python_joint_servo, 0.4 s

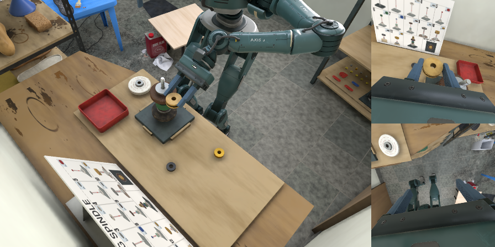R joints 121 51 -95 116 -64 98 -114, 368 -194 260, 0 0 -100, 0 -100 0, 110. L joints 108 58 -108 115 40 -53 -106, 591 241 220, 86 -5 -50, -6 -100 0, 47. Torso joints 392. Base. Camera 975 597 857, -44 -35 -83, -66 75 3
right.servo_j([2.119, 0.886, -1.664, 2.018, -1.113, 1.719, -1.991])
right.gripper.move(0.110)
left.servo_j([1.881, 1.019, -1.887, 2.002, 0.705, -0.930, -1.850])
left.gripper.move(0.047)
torso.move(0.392)
base.move(0.000, 0.000, 0.000)

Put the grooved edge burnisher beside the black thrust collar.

left.servo_j([1.671, 1.048, -1.918, 1.899, 0.445, -0.814, -1.711])
left.gripper.move(0.038)
